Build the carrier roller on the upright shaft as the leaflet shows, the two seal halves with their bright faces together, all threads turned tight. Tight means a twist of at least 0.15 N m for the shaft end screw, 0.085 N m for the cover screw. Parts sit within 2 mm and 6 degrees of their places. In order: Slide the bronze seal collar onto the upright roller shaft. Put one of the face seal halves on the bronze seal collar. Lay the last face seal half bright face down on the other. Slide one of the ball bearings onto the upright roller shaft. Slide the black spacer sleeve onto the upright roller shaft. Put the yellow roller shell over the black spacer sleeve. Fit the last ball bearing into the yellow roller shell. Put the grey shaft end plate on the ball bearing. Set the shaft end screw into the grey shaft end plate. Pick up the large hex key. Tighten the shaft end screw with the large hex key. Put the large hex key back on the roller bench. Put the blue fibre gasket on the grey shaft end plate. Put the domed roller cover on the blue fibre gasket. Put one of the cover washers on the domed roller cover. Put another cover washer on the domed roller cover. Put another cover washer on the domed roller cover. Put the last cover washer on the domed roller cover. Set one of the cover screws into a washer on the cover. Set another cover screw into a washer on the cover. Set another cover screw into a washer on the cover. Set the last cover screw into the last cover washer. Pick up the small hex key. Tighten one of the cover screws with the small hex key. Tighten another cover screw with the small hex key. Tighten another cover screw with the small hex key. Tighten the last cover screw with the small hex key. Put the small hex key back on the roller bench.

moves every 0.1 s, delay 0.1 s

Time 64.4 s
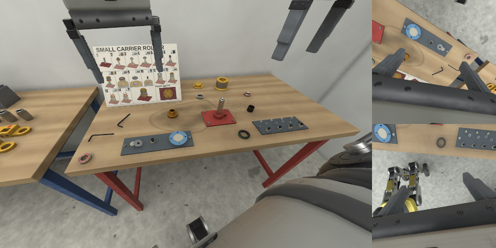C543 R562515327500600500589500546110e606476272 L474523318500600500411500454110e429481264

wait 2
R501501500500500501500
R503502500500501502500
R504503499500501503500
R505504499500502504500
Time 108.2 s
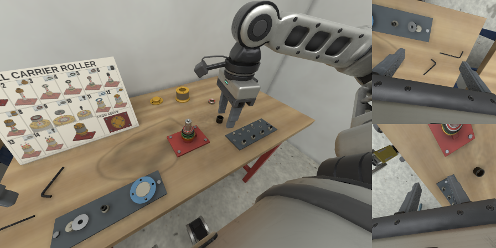C543 R532557322500600500483500599054e603516314 L415557261500600500411500454110e381511197

B501500559
B501500547
B500500532
B500500515
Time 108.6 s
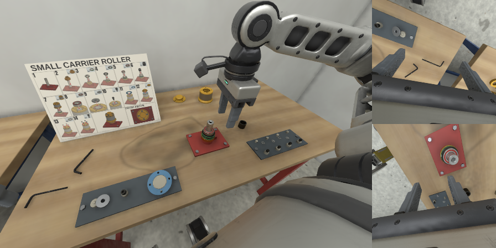C544 R532557322500600500483500599054e603516314 L415557261500600500411500454110e381511197

R501500499 L501500501
hold
hold
hold
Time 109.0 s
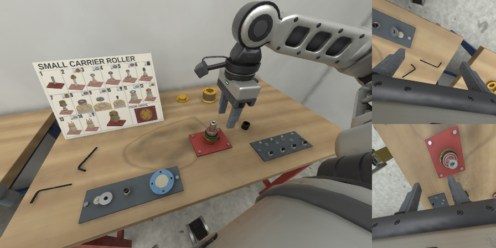C544 R532557322500600500483500599054e603516314 L415557261500600500411500454110e381511198

hold
R508507507
R518514515
R528522523500501500500
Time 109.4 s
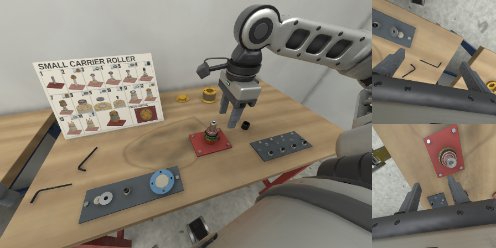C543 R536560325500600500483500599054e606518311 L415557261500600500411500454110e381511198

R534527528500502500497
R537529531
R538530532
R538530533501501500500
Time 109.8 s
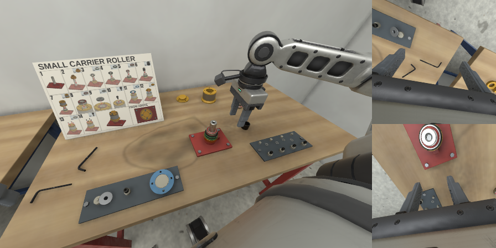C543 R551572338500600499485501599051e614524302 L415557261500600500411500454110e381511198

R538530532501502500500
R537529531
R535527529501501499497
R527521523
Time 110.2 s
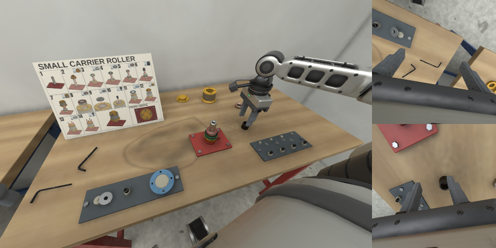C543 R567585351500600500487500599048e616526298 L415557261500600500411500454110e381511198

R517514515500501500500
R508507508
hold
hold
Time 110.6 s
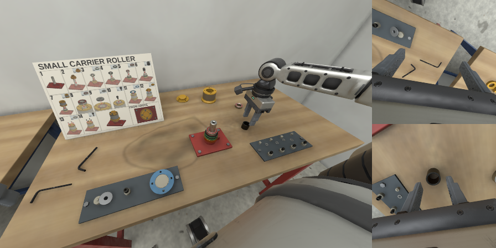C543 R572588355500600499488501599048e616526299 L415557261500600500411500454110e381511198

hold
hold
R499509499
R499517498501500500500
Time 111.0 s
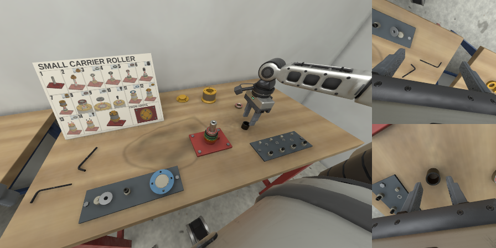C543 R572590355500600500488500599048e616526299 L415557261500600500411500454110e381511198

R499519499
R500515500
R500509500
hold
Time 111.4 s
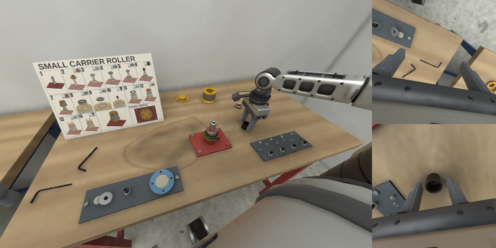C543 R572596355500600500488500599048e616527299 L415557261500600500411500454110e381511198

hold
R500500500500500500460
R500500500500500500460
R500500500500500500460
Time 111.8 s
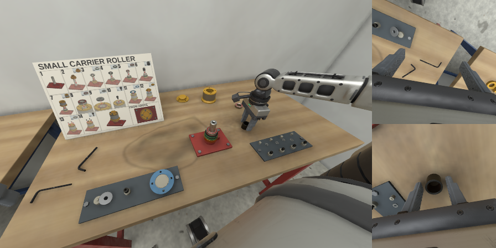C543 R572596355500600500488500599031e616527299 L415557261500600500411500454110e381511198

R500500500500500500490
R500500500500500500490
R500500500500500500490
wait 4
R500493500
R498485499
R489478496
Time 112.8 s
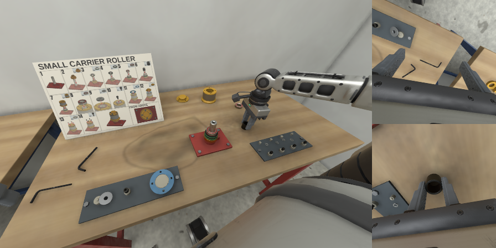C544 R572594355500600500488500599031e616526299 L415557261500600500411500454110e381511198

R477473493
R466465490
R461460487
R457459485e486490519
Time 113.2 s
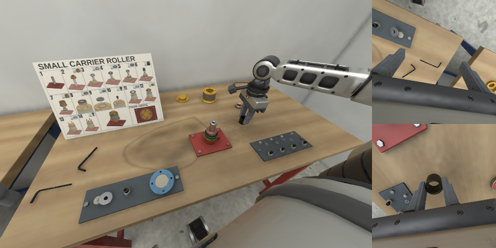C544 R561581351500600501488499599031e613525303 L415557261500600500411500454110e381511198

R455461483e482487522
R452467481e478485525
R451474478e474485526
R450485476
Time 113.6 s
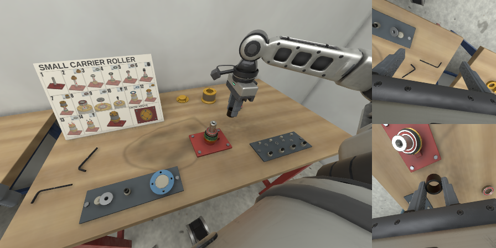C543 R541566343500600501488499599031e604519313 L415557261500600500411500454110e381511198

R453496475
R463503479
R475505486
R487503493
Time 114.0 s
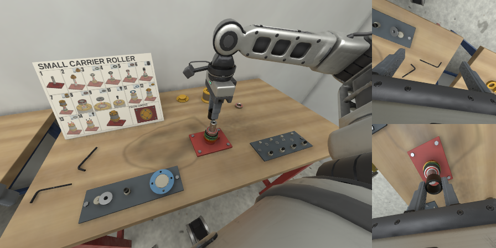C543 R523564333500600501488499599031e593516322 L415557261500600500411500454110e381511198

R496501498
hold
hold
R511503502
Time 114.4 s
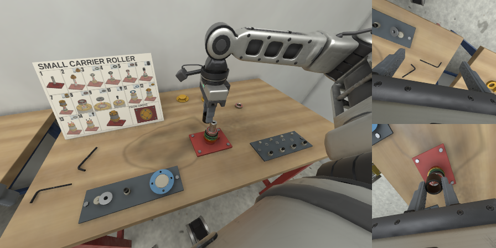C543 R521565332500600500488500599031e592516322 L415557261500600500411500454110e381511198

R520506503
R518509503
R509510502
R503507500
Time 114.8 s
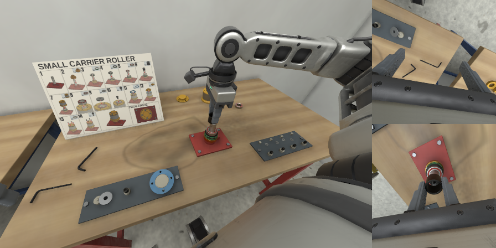C543 R527568333500600500488500599031e598518318 L415557261500600500411500454110e381511198

R501503500
hold
hold
R500511500
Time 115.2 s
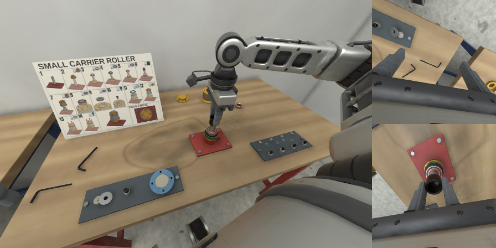C543 R528569333500600500488500599031e598519318 L415557261500600500411500454110e381511198

R500522500
R500523500
R500516500
hold
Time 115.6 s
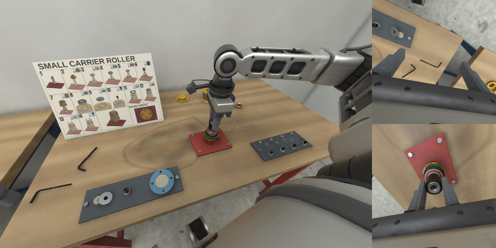C544 R528577334500600500488500599031e598521318 L415557261500600500411500454110e381511198

R500502500
hold
hold
R500501500500500500514
hold
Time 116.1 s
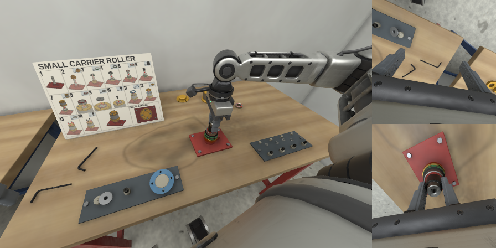C543 R528578334500600500488500599039e598521318 L415557261500600500411500454110e381511198

hold
hold
R500493500
R500482500e501492499
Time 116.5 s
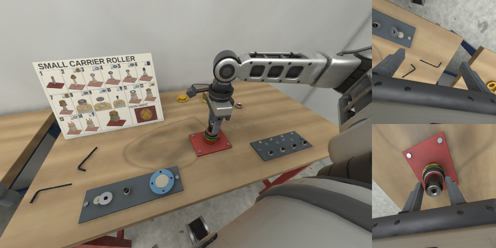C543 R528577333500600500488500599045e598521318 L415557261500600500411500454110e381511198

R495477503500508502500e497490501
R485482508500524505500e494492504
R480488517501536508503
R480491526502542509500
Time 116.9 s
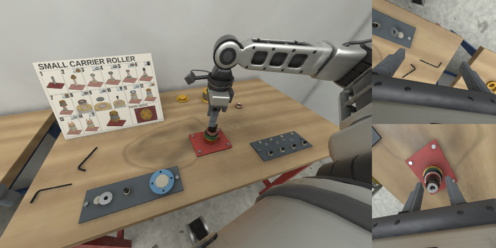C543 R523569337493600502518499598048e596518320 L415557261500600500411500454110e381511198

R486494538504544509508
R493499550505543508500
R502503558505537507509
R511508562505529505500e494500504
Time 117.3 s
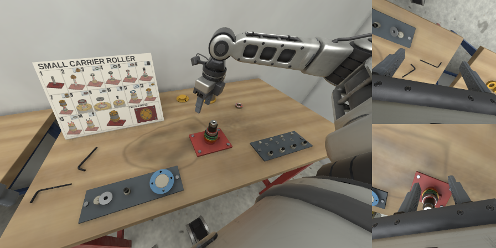C543 R519568357486598514572500570065e593519322 L415557261500600500411500454110e381511198

R517511563505523503510
R519512563505520502500
R520513562504519502509
R520513562504519502500
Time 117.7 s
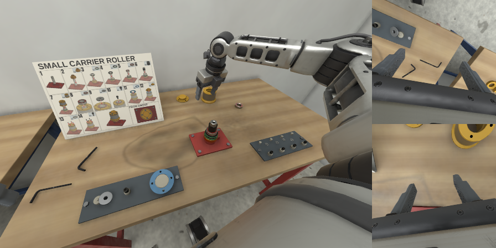C543 R526573384489596524590500543084e588520325 L415557261500600500411500454110e381511198

R520513561505518501509
R520512559505518501500
R518510551504515500504
R513508537503511500500
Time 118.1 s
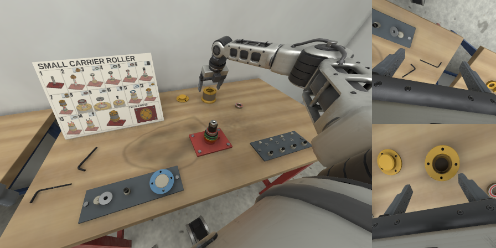C544 R534578409494595531598500518097e576523330 L415557261500600500411500454110e381511198

R507505522503507500500
R503502510
hold
hold
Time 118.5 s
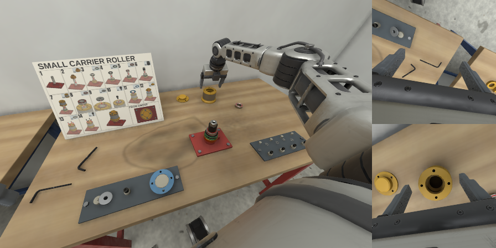C543 R536579414496594534599500512097e572524332 L415557261500600500411500454110e381511198

hold
R500511500e499501500
R500522500e498505501
R500526499
R500525499
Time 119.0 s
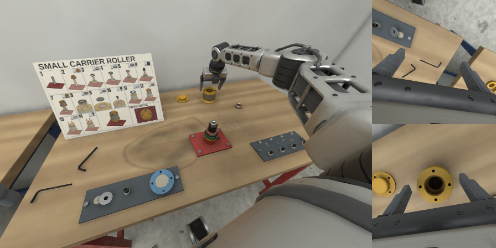C543 R536586414496594534599500512097e571526332 L415557261500600500411500454110e381511198

R500522500
R500519500
R500512500
hold
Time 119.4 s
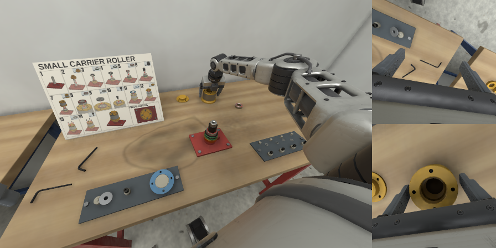C543 R536594414496594534599500512097e571530332 L415557261500600500411500454110e381511198

hold
R500499500500500500460
R500499500500500500460
R500500500500500500460
